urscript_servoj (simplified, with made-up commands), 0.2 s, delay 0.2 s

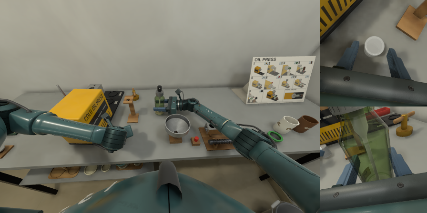R joints 54 14 -63 49 -41 52 -96, 587 53 60, 12 98 -17, 99 -12 0, 57. L joints 79 47 -111 133 -151 96 123, 399 219 35, 57 31 -76, 48 -88 0, 56. Torso joints 377. Base. Head 3 43. Camera 111 5 491, 73 4 -68, 6 -100 0
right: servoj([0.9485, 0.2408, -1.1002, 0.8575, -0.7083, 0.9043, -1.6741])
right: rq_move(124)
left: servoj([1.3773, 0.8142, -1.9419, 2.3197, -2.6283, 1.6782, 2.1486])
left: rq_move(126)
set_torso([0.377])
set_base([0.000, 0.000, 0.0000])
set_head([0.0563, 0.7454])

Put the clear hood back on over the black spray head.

right: servoj([0.9395, 0.2357, -1.1015, 0.8420, -0.7124, 0.9099, -1.6916])
right: rq_move(146)
left: servoj([1.3615, 0.8242, -1.9517, 2.2713, -2.6547, 1.6257, 2.1282])
